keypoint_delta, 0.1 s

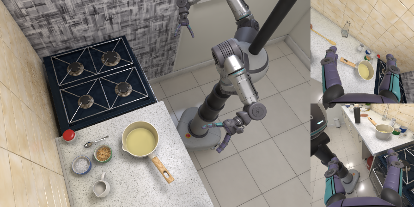R 199 881 849, 2 39 -92, -100 -7 -5, 83, tips 0 -50 96, 8 49 97, -8 49 97. L 234 725 230, -81 34 -48, -58 -44 69, 83, tips 0 50 96, 8 -49 97, -8 -49 97. Camera 1170, 5 89 45, 100 -5 0

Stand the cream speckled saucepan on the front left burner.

R500525500 L500525500
